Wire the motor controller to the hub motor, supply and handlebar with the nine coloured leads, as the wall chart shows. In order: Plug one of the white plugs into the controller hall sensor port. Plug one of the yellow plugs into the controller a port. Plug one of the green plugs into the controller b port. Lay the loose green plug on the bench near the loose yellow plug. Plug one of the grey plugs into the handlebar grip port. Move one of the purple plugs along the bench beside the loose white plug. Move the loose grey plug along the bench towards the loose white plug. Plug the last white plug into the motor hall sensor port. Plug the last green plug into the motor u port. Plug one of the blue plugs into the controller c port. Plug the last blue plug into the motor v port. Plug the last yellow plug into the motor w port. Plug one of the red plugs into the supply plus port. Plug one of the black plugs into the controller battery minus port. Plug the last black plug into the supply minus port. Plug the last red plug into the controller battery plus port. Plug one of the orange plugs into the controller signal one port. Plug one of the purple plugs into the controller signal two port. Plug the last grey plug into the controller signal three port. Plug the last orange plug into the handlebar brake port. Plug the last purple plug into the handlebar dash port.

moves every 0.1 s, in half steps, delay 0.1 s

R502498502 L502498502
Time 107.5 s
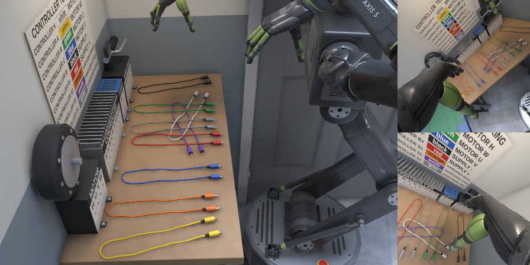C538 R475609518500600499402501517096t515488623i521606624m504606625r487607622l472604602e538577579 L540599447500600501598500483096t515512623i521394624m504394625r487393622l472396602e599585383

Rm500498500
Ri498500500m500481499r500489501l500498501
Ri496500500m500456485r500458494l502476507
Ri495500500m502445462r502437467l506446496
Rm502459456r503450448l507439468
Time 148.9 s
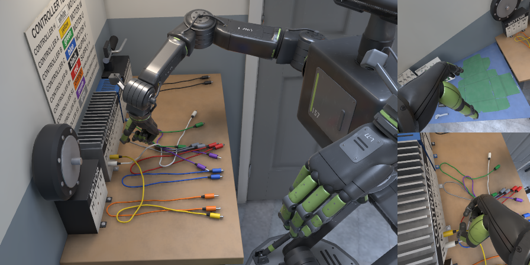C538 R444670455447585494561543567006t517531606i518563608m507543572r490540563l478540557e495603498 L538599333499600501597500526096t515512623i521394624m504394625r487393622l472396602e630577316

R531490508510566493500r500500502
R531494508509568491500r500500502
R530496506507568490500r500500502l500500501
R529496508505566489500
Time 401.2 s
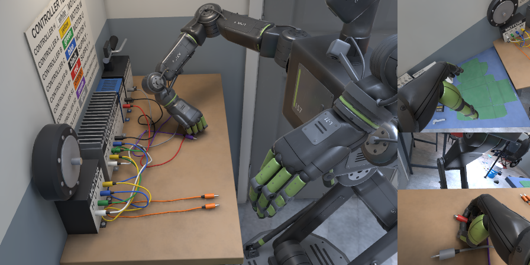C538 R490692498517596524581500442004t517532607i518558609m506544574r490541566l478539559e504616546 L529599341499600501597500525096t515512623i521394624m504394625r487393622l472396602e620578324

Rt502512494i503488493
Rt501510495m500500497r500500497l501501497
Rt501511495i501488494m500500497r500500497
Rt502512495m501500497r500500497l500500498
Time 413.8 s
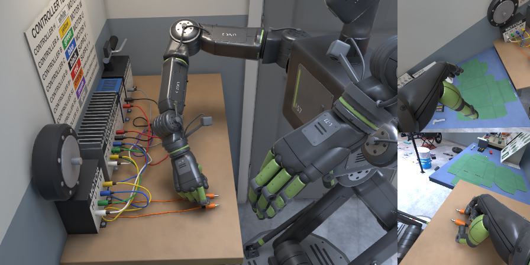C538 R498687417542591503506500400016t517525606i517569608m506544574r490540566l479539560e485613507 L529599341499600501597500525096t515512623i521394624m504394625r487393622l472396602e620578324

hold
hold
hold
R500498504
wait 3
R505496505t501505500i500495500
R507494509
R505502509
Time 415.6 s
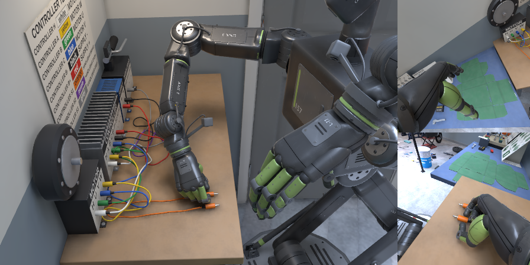C538 R498691421542591502506500400008t517530607i518563608m506543575r490540567l479539560e486615510 L529599341499600501597500525096t515512623i521394624m504394625r487393622l472396602e620578324

R500504514
R501502510r500500499
hold
hold
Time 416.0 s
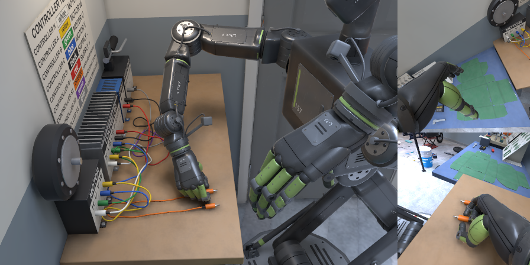C538 R498692423542591503507500400008t517530607i518564608m506543575r490540566l479539560e486615512 L529599341499600501597500525096t515512623i521394624m504394625r487393622l472396602e620578324

hold
R502500500t500505500i500495500
R502502498
Ri500495500
R500500502t500499500i500499500
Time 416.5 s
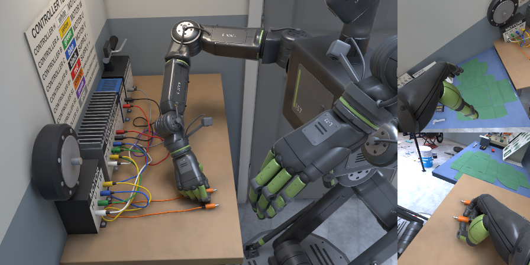C538 R499692422542591503507500400003t517534607i518560608m506543575r490540566l479539560e486615511 L529599341499600501597500525096t515512623i521394624m504394625r487393622l472396602e620578324

Rt501502498i501496498m500500499r500500499l500500499
Rt501507495i502492495m500500497r500500497l500500497
Rt501511493i502489493l501500497
Rt501510495i502490495m500500497r500500497
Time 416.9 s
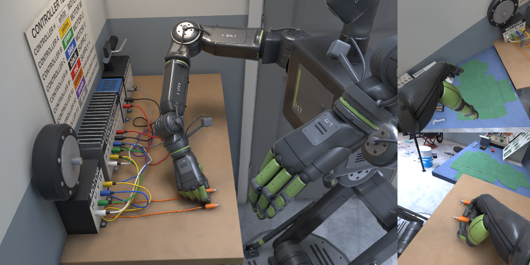C538 R498693422542591503507500400001t518534606i519558607m506543572r490540564l478539558e486616511 L529599341499600501597500525096t515512623i521394624m504394625r487393622l472396602e620578324

Rt501511495i502489496m500500497r500500497l501501497
Rm500500497
Rt501512494i501489495m500500497r500500497l500500498
R502496502t501514492i502487493m500500497r500500497l500500498
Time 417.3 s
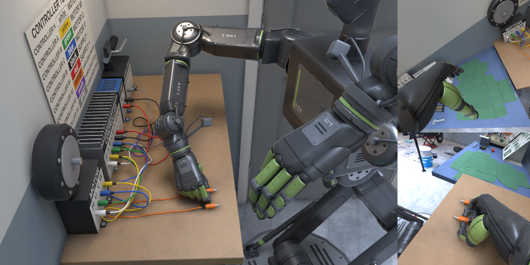C538 R498692422542591503507500400001t518534606i520557608m506543569r490540561l479540555e486616511 L529599341499600501597500525096t515512623i521394624m504394625r487393622l472396602e620578324

R500476502t502520488i503483489m500500497l500500498
R498450504500496500500t502520487i504482488m500500497r500501498l500501498
R491426511504476502500t502522486i504481487m500500497l500501498
R484414520508454503500m500501498
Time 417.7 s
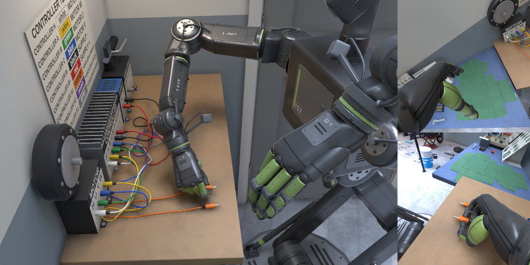C538 R498686423542591505510501400001t518535606i518557607m506544565r490540558l479540553e486611511 L529599341499600501597500525096t515512623i521394624m504394625r487393622l472396602e620578324

R473416529511440505500r499501499l500501499
R464428539513434505500
R459444545513432507500
R458460549511432507500m500501499r500501499
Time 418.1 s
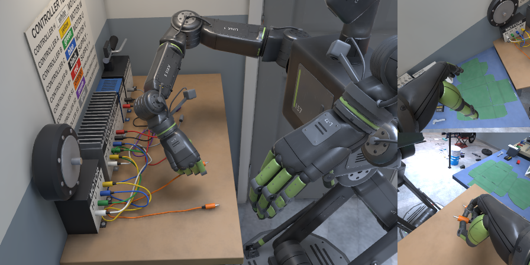C538 R491669430531591528551509414001t518535606i519557608m506544563r490541557l478542551e485604503 L529599341499600501597500525096t515512623i521394624m504394625r487393622l472396602e620578324

R458470549509432509500
R458474549507432511500
R460478549507432511500
R460482549507432511500e505476475
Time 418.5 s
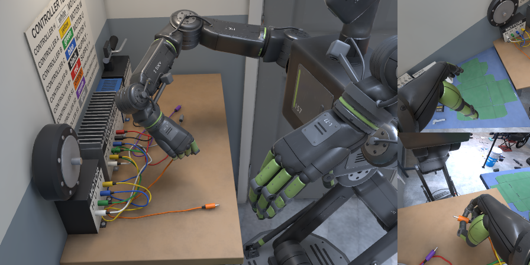C538 R481663441506590543584518450001t518535606i519557608m506545563r490542556l478542551e485601495 L529599341499600501597500525096t515512623i521394624m504394625r487393622l472396602e620578324

R460484549506432513500
R462486549502432514500
R462488551501432512500
R460490551499432512500
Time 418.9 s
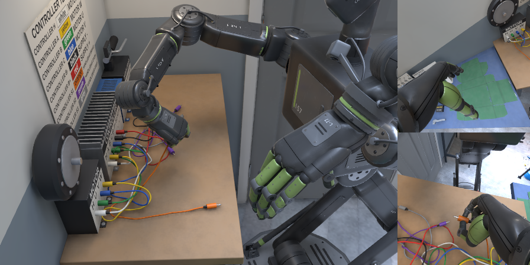C538 R471660451476588540596528497001t518535606i519557608m506545563r490542556l478542551e487596496 L529599341499600501597500525096t515512623i521394624m504394625r487393622l472396602e620578324

R460492551497434512500
R460496551495434513500
R458500553493434511500
R458504553493434509500e517492571
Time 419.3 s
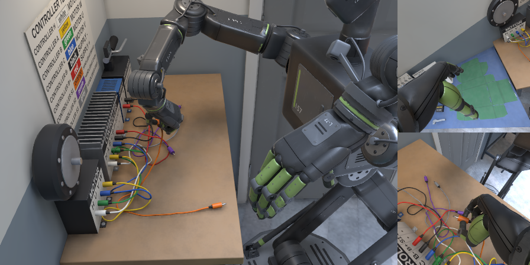C538 R461659461452585519583537542001t518535606i519557608m506545563r490542556l478542551e489594508 L529599341499600501597500525096t515512623i521394624m504394625r487393622l472396602e620578324

R456508556491434509500e521498578
R454514556491434509500e526508585
R453528558489432507500e531522591
R452538556489434505500
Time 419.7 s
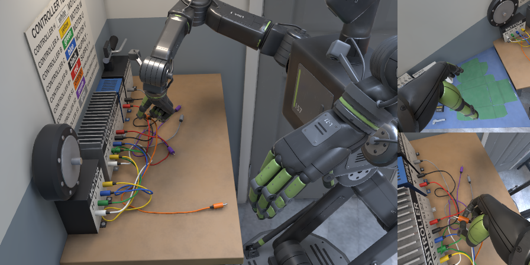C538 R450662472444582487550546573001t518535606i519557608m506545563r490542556l478542551e494596526 L529599341499600501597500525096t515512623i521394624m504394625r487393622l472396602e620578324

R454554552488438503500
R457566545488444501500
R469564530492460501500
R482554514496478500500
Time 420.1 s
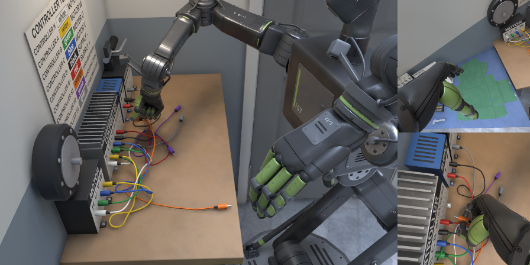C538 R441674481454578458515553583001t518535606i519557608m506545563r490542556l478542551e500605539 L529599342499600501597500525096t515512623i521394624m504394625r487393622l472396602e620578324

R492530503
R500510500
hold
hold
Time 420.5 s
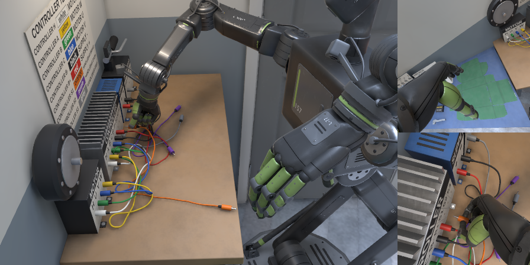C538 R439680482457578454509554584001t518535606i519557608m506545563r490542556l478542551e500607540 L529599341499600501597500525096t515512623i521394624m504394625r487393622l472396602e620578324

hold
hold
R500498500
hold
hold
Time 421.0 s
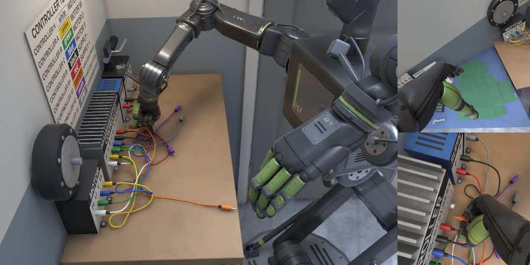C538 R439680482457578455509554584001t518535606i519557608m506545563r490542556l478542551e500607539 L529599341499600501597500525096t515512623i521394624m504394625r487393622l472396602e620578324

R502498500
hold
hold
R498498502500496500500
R492496503500492500500
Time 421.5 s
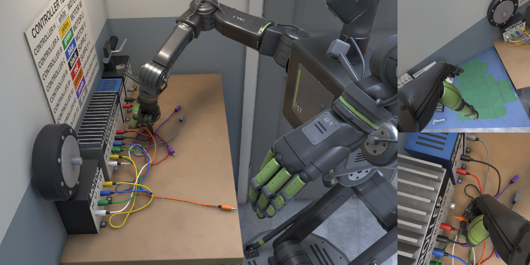C538 R439680482457578454509554584001t518535606i519557608m506545563r490542556l478542551e500607539 L529599341499600501597500525096t515512623i521394624m504394625r487393622l472396602e620578324

R490496503498490498500
R488496503498490498500
R488496503
R490498501
